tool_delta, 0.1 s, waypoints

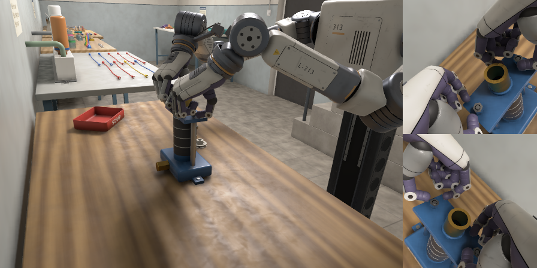R -50 223 714, 16 98 -13, -64 0 -77, 9, tips 17 30 106, 18 64 107, 6 43 74, -10 40 66, -22 39 59. L -17 223 627, 0 98 21, 100 0 1, 10, tips 18 -29 107, 18 -65 108, 6 -43 74, -10 -40 66, -22 -39 60. Base. Camera 1136, 1 38 92, 100 -3 0

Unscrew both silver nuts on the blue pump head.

R477500493500500500501t500500500i500500500m500501500r501500500l501500500 L523498503499499499500t500500500i500500501m500500500r500500500l501500500 B500500500
